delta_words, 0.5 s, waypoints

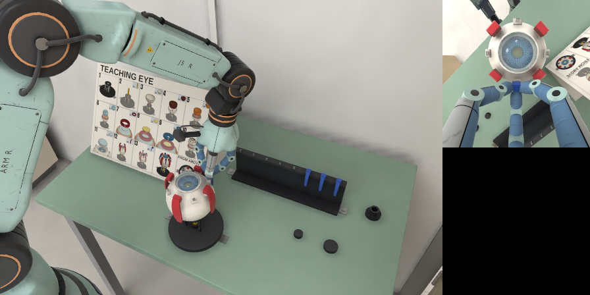R -60 638 580, -22 97 -8, 18 12 98, 6, tips 0 -14 146, 12 7 146, -5 3 143. Base. Camera 1646, -4 70 72, 100 6 0

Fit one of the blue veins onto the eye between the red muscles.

R left 1 down 3 away 1 tipaway 0 close 6t500507497i493489494m500500500
